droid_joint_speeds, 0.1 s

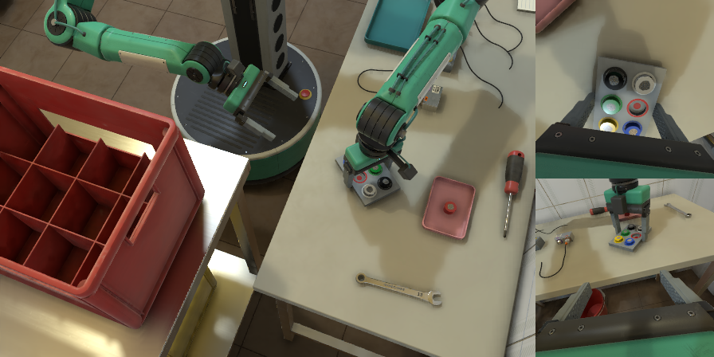R joints 57 -7 -88 92 -131 33 8, 373 376 68, -3 90 -44, 100 4 1, 110. L joints -32 72 29 107 75 -90 62, 396 604 19, 0 -1 -100, 81 -58 0, 90. Torso joints 583. Camera 925 712 1041, -36 -26 -89, -47 88 -7

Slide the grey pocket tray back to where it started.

[0.00, 0.00, 0.00, 0.00, 0.00, 0.00, 0.00, 0.00, 0.06, 0.13, -0.08, -0.35, 0.13, 0.09, -0.92, 0.24, 0.000]
